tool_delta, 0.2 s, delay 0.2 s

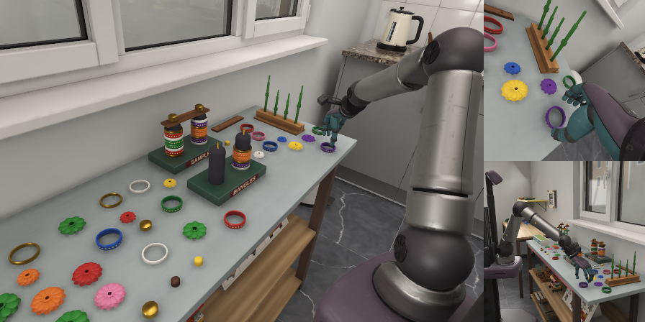R 352 488 983, 0 100 0, -4 0 100, 64, tips 15 8 124, 21 86 125, 4 87 126, -12 87 121, -27 88 109. Base. Camera 536, 4 53 85, 100 -8 0

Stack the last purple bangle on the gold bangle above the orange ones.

R501500504500500500501t500500500i500500500m500500500r500500500l500501500 B500500500
